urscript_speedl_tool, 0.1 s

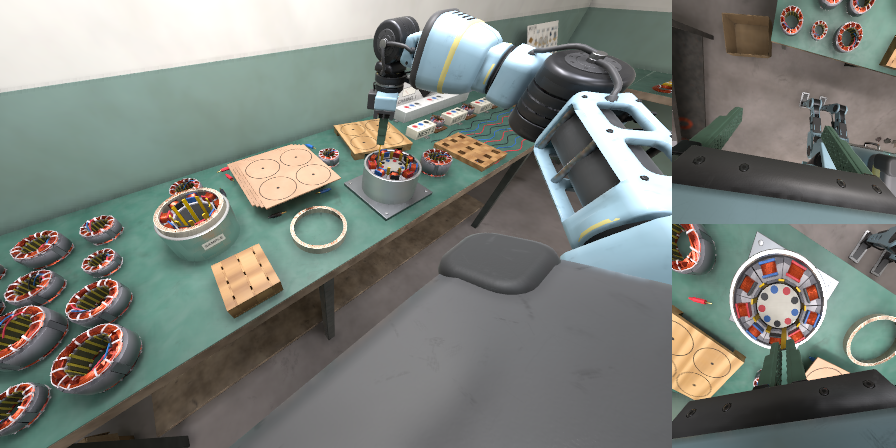R 123 297 578, 1 100 1, -25 1 -97, 8. L -438 33 -211, 0 100 0, 81 0 59, 110. Base. Head -36 48. Camera 466, 0 74 67, 100 0 0

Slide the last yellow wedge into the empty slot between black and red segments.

speedl(in_tool([-0.001, 0.000, 0.073, 0.00, 0.00, 0.00]), a=5) # right
rq_move(238) # right
speedl(in_tool([0.000, 0.000, 0.000, 0.00, 0.00, 0.00]), a=5) # left
rq_move(0) # left
set_base([0.000, 0.000, 0.00])
set_head([0.00, 0.00])
